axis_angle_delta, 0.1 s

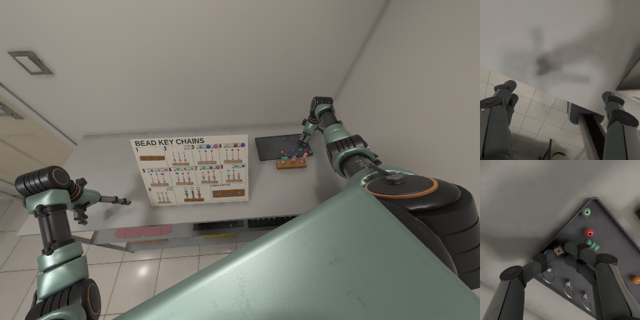R 505 -619 822, 0 0 -100, -45 89 0, 13, tips 0 -16 145, 12 15 147, -12 14 147. L 522 340 876, 0 0 -100, 0 -100 0, 126, tips 0 75 145, 12 -74 147, -12 -74 147. Base. Camera 120 -33 1486, 52 -26 -81, -44 -90 0

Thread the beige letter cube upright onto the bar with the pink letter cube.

right position: -0.1 0.0 0.0; rotation: -0.97 0.13 -0.18 0.1; gripper: 1.3; index: 0.0 0.0 0.0; middle: 0.0 0.0 0.0
left position: 0.0 0.0 0.0
base: 0.0 0.0 0.0
